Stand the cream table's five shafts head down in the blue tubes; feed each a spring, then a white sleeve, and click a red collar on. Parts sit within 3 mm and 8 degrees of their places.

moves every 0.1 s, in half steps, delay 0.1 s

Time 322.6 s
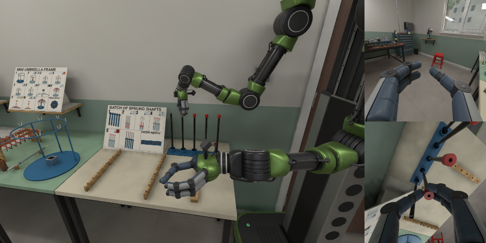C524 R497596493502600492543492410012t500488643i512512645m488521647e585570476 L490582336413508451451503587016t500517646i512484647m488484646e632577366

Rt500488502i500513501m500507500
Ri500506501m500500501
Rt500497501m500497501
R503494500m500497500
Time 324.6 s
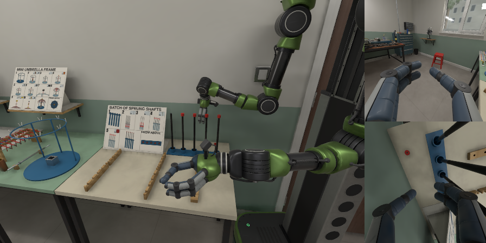C524 R533618510490599495458491410036t500473645i512526646m488526647e615577475 L490582336413508451451503587016t500517646i512484647m488484646e632577366

R588612504503572500500
R580606514504572496500
R570600524506572492500
R553596526507562490500
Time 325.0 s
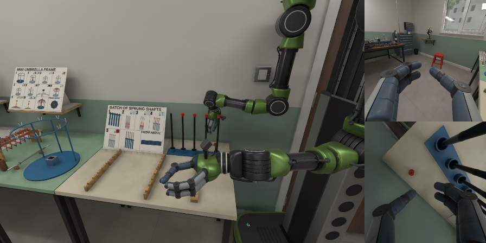C524 R547637511489599501425493434036t500473645i512526646m488526647e622577473 L490582336413508451451503587016t500517646i512484647m488484646e632577366

R535594525506548489500
R520580517504532490500
R511560509
R506534503
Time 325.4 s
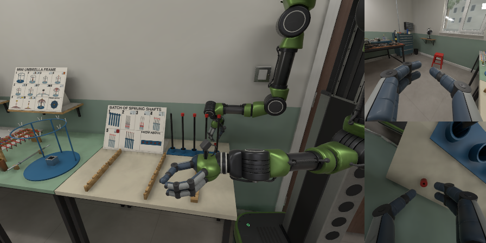C524 R553652515496600506410499456036t500473645i512526646m488526647e618577475 L490582336413508451451503587016t500517646i512484647m488484646e632577366

R503516500
hold
hold
hold
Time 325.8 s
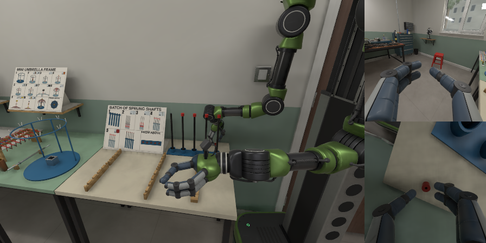C524 R553655515497600506410500457036t500473645i512526646m488526647e617577475 L490582336413508451451503587016t500517646i512484647m488484646e632577366

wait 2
R504508499t500504500i500496500m500495500
R504518499
R504524499t500504500i500496500
R501520499t500504500i500496500m500495500
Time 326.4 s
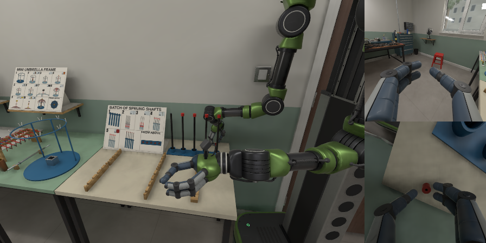C524 R553657515497600506410500457028t500477645i512522646m488522646e617577475 L490582336413508451451503587016t500517646i512484647m488484646e632577366

R501512499t500504500i500496500m500495500
R501506499t500504500i500496500m500495500
Rt500504500i500496500m500495500
Rt500504500i500496500m500495500
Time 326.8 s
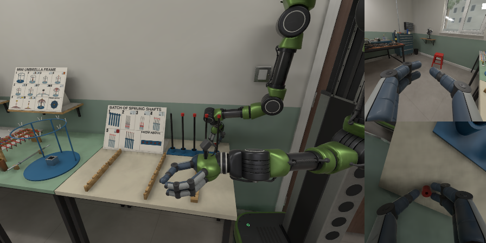C524 R553659514497600506410500457019t500481645i512518646m488516647e617577475 L490582336413508451451503587016t500517646i512484647m488484646e632577366

Rt500504500i500496500m500495500
Rt500504500i500496500m500495500
R501492501t500499500i500496500m500498500
R500480500t500499500i500496500m500500499
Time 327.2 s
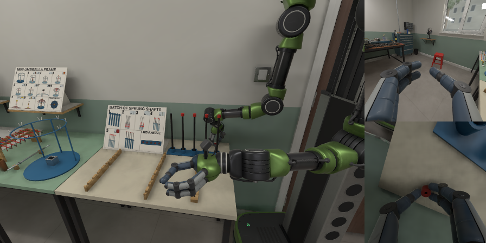C524 R553659515497600506410500457012t500484646i512514646m488513647e617577475 L490582336413508451451503587016t500517646i512484647m488484646e632577366

R500458497499498501500i500495500m500500499
R496438493499492504500i500498500
R486416486494478508500t500505498i500498499m500496499
R471402478491462511500t500508497i500496498m500493498
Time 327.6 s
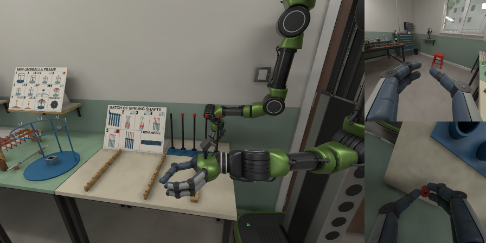C524 R552650514495600505412498453013t500483645i512512647m488513646e620577474 L490582336413508451451503587016t500517646i512484647m488484646e632577366

R447400479490448510500i500497498m500494498
R429406485491438506500t500507498i500495498
R412410493493436501500t500508497i500494497m500494498
R404410499494436497500
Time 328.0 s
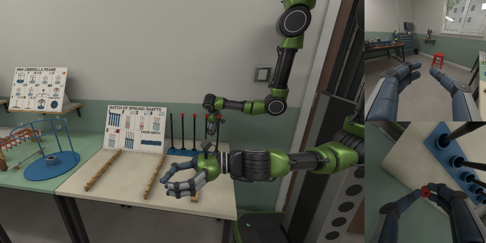C524 R542634511490599497431491428010t500485645i512512646m488511646e618577475 L490582336413508451451503587016t500517646i512484647m488484646e632577366

R398408504496440493500t500507498
R397406506499442490500
R398404507500446489500
R398404507502448490500
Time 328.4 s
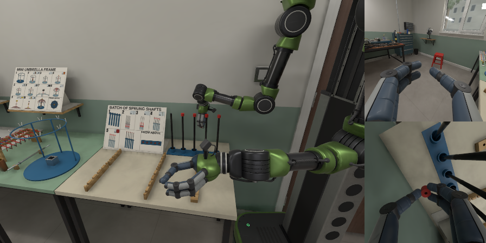C524 R525620511497600493458493409009t500485645i512512646m488511646e602575478 L490582336413508451451503587016t500517646i512484647m488484646e632577366

R401402504503450489500
R402402500503452489500
R403400492504454487500
R401402482504456487500
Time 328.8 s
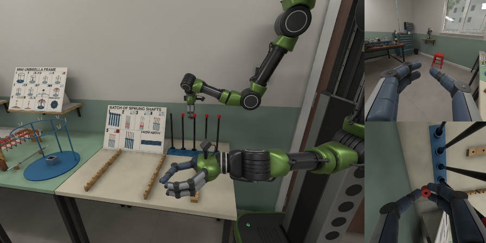C524 R508604512506600495485496401009t500485645i512512646m488511646e584570481 L490582336413508451451503587016t500517646i512484647m488484646e632577366

R401408465506460486500
R403416449504464485500
R403432432504470485500
R405448422504476487500
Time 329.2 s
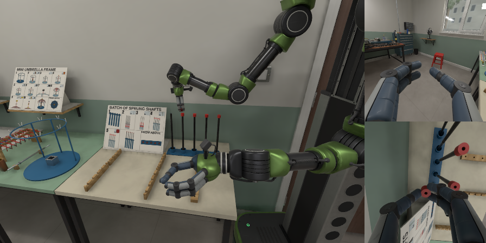C524 R492590505515599500506499400009t500485645i512512646m488511646e567560479 L490582336413508451451503587016t500517646i512484647m488484646e632577366

R409476427504484490500
R417498438503490494500
R438510460m500493497
R462510478t500509497i500493498m500492497
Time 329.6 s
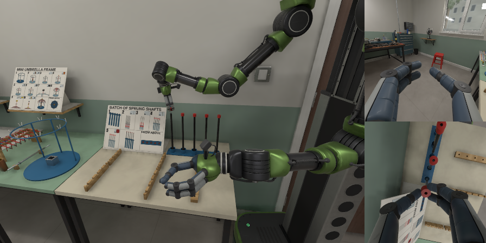C524 R478588494521598503513501401009t500485645i512512646m488511646e554549474 L490582335413508451451503587016t500517646i512484647m488484646e632577366

R482506493t500510496i500492497m500491497
Rt500507498i500494498m500494498
hold
hold
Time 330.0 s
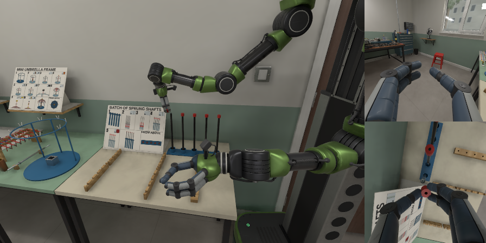C524 R475589494520598503513501401009t500485645i512512646m488511646e552548474 L490582336413508451451503587016t500517646i512484647m488484646e632577366

hold
R501498499499500499500
hold
hold
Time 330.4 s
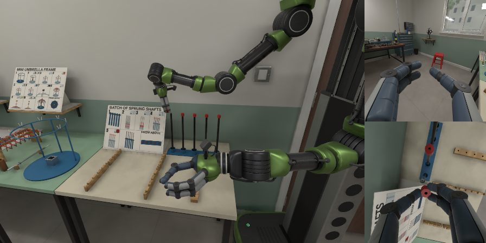C524 R475589493520598503513500401009t500485645i512512646m488511646e552547474 L490582336413508451451503587016t500517646i512484647m488484646e632577366

hold
hold
R506502503500500494500
R508504506502500487500
R510506507500500483500
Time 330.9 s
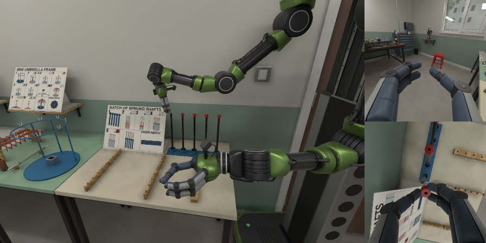C524 R476589494523597503513500401009t500485645i512512646m488511646e551546474 L490582336413508451451503587016t500517646i512484647m488484646e632577366

R510506507500502480500
R510506507500502480500
R511506509500502480500
R511506506500500486500
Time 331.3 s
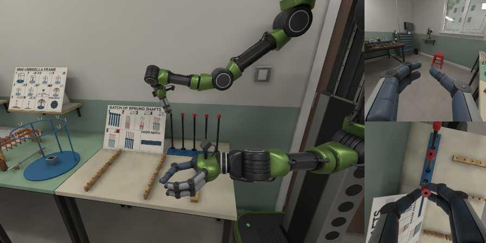C524 R477591495534594503512498401009t500485645i512512646m488511646e547541475 L490582336413508451451503587016t500517646i512484647m488484646e632577366

R513506504
R514504503
R514502503500500503500
R513500502498500513500
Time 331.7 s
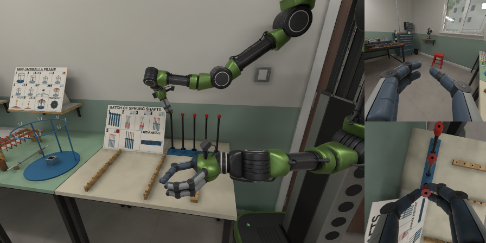C524 R479592495537593503513498401009t500485645i512512646m488511646e547542475 L490582336413508451451503587016t500517646i512484647m488484646e632577366

R513500502497500525500
R513500502495500535500
R513498502492500541500
R513498502494500542500
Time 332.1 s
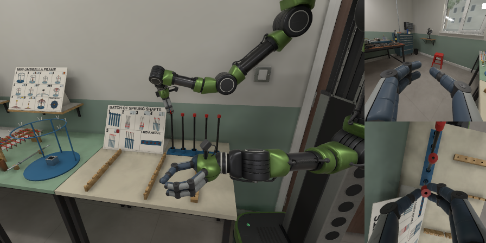C524 R480592496521598501513498401009t500485645i512512646m488511646e556552475 L490582336413508451451503587016t500517646i512484647m488484646e632577366

R513500502494500542500
R508502500495498535500
R506504500497500525500
R501506499498500516500
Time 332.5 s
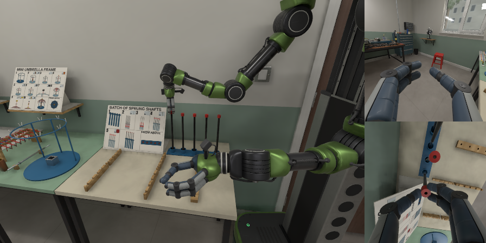C524 R481592496500600498514498401009t500485645i512512646m488511646e566560476 L490582336413508451451503587016t500517646i512484647m488484646e632577366

R500508500498500507500
R500506500
hold
hold
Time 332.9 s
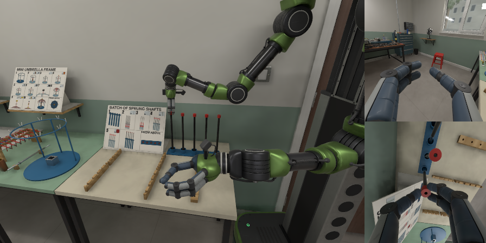C524 R480594496497600497514498401009t500485645i512512646m488511646e568561476 L490582336413508451451503587016t500517646i512484647m488484646e632577366

hold
hold
R503504500t500509496i500492497m500491496
R503508500t500516492i500487494m500486493
R503514500t500521489i500483492m500482491
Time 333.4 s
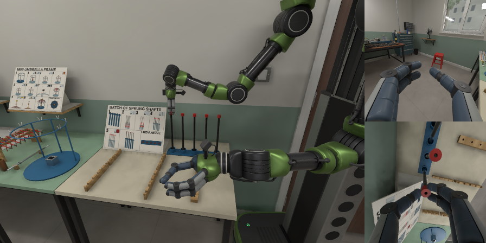C524 R480594496497600497514497401009t500485645i512512646m488510646e568561476 L490582336413508451451503587016t500517646i512484647m488484646e632577366

R501516499
R501518499i500482492
R503522500t500522489i500480491m500481491
R503522500t500525486i500477489m500479490
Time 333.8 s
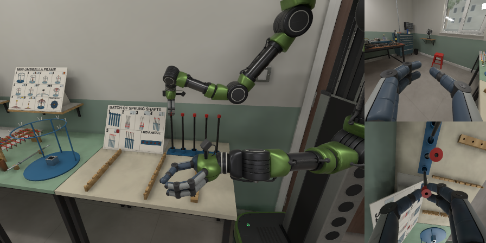C524 R480595496497600497514498401006t500487644i512512645m488509645e568561476 L490582335413508451451503587016t500517646i512484647m488484646e632577366

R503518500t500527484i500475487m500478488
R503508500m500478489
R504496501t500528484i500475488
R504490501t500527484
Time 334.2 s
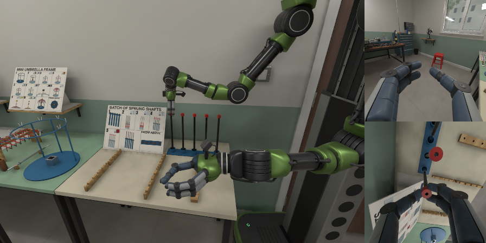C524 R480595495497600497514498401005t500488643i512512645m488508644e568561476 L490582335413508451451503587016t500517646i512484647m488484646e632577366

R504486501
R503486500
R503488500t500523488i500478490m500482491
R503498500t500519491i500482492m500485493
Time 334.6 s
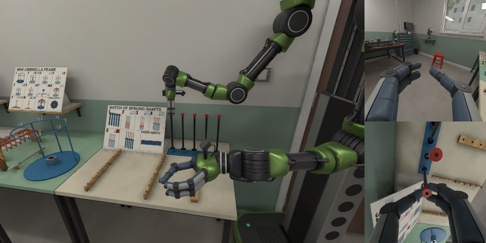C524 R480594496497600497514497401005t500488643i512512646m488508645e568561476 L490582336413508451451503587016t500517646i512484647m488484646e632577366

R503508500
Rt500519491
hold
hold
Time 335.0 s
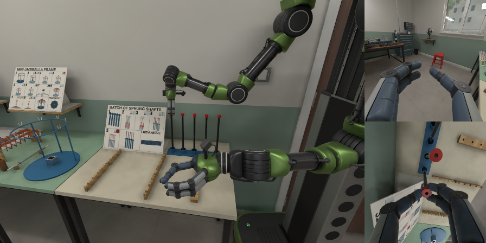C524 R480595496497600497514497401006t500487643i512512646m488508645e568561476 L490582336413508451451503587016t500517646i512484647m488484646e632577366

hold
hold
hold
R501504499
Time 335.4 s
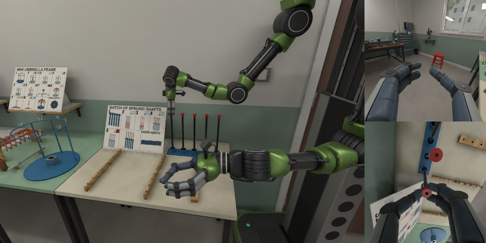C524 R480595496497600497514497401006t500487643i512512646m488508645e568561476 L490582336413508451451503587016t500517646i512484647m488484646e632577366

R501510499
R503516500t500521490i500480491m500483492
R503522500t500523487i500478489m500481490
R503528500t500526485i500476488m500478488
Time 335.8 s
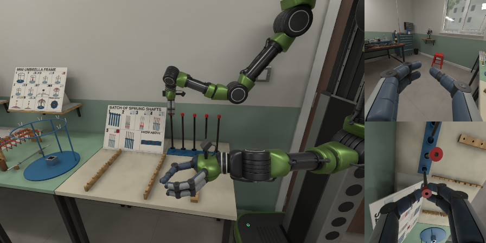C524 R480595496497600497514498401005t500487643i512512646m488508645e568561476 L490582335413508451451503587016t500517646i512484647m488484646e632577366

R503532500t500528484i500475488m500478488
R504532501
R504526501m500479489
R504514501
